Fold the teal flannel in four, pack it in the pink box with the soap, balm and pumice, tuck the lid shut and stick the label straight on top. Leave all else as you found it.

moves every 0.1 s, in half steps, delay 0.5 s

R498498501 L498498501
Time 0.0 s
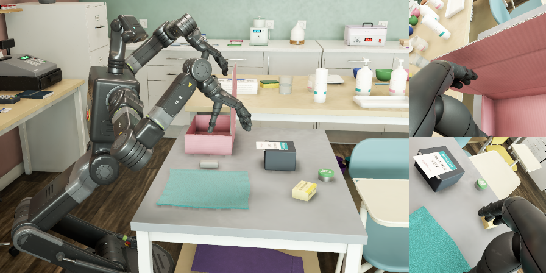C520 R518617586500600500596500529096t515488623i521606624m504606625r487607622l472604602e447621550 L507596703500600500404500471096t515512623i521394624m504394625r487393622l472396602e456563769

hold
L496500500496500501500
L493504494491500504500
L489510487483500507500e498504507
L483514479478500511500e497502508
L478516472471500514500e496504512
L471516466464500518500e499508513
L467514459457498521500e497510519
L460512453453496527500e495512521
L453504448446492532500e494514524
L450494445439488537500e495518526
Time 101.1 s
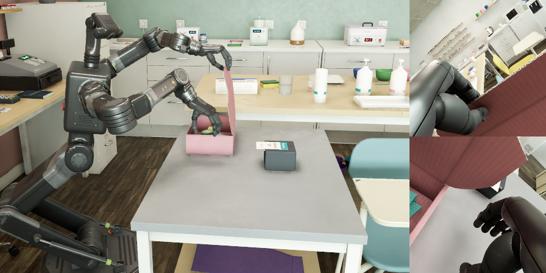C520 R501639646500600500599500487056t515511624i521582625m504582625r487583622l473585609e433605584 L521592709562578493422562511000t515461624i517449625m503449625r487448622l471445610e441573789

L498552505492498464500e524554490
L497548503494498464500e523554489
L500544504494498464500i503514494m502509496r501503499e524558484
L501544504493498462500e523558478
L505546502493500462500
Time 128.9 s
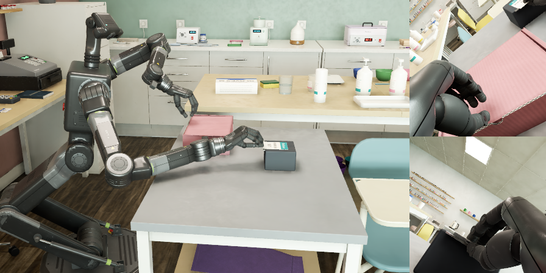C520 R550649640589544514543410507000t516541624i522551625m504551625r488549622l472549610e427658598 L483639703526597497404526510012t515466624i521439625m504439625r487439621l472436610e445578784

R457462504
R448450504t502519491i498484493m501492496
R444438505
R445426507e481418452
R451410507t502518492i503482492m501493496e489404455
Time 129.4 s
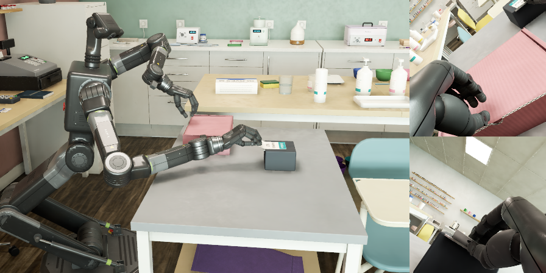C520 R546647641589544514543410507000t516543623i521552626m503551625r488548621l472549610e425655595 L483639703526597497404526510012t515466624i521439625m504439625r487439621l472436610e445578784

R465422505e496418467
R481454506
hold
Rt499519492i497484493
hold
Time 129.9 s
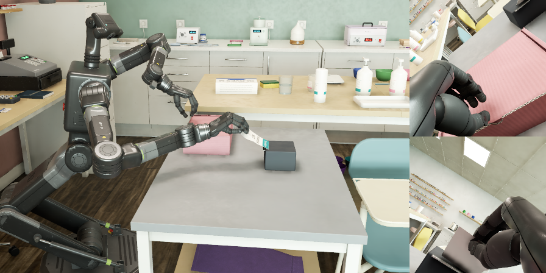C520 R534632642589544514543410507000t516543623i518553626m504551625r489546620l472549610e420638584 L483639703526597497404526510012t515466624i521439625m504439625r487439621l472436610e445578784

R498496501
hold
R497496499
hold
hold
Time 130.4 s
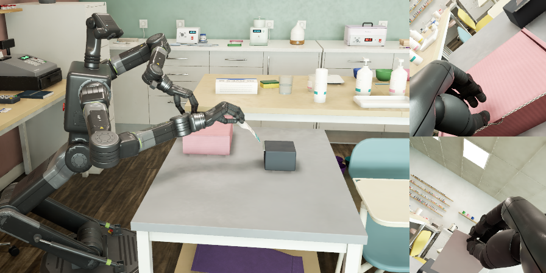C520 R532627642589544514543410507000t517542623i524552626m504552625r489546620l472549610e420632582 L483639703526597497404526510012t515466624i521439625m504439625r487439621l472436610e445578784

hold
B499500499
B494499491
R498496501 B484498475
B472497457
